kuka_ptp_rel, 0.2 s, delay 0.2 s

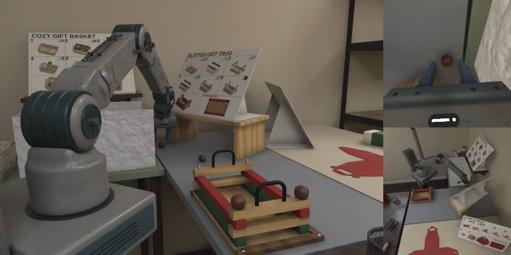R joints -16 58 1 68 15 36 -40, 736 250 40, 26 26 -93, -72 69 0, 46. Torso joints 604. Base. Camera -310 -479 350, 86 47 -20, 48 -88 -2

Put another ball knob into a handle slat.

PTP_REL {A1 0.03, A2 0.24, A3 0.03, A4 -0.21, A5 -0.02, A6 -0.03, A7 -0.02}
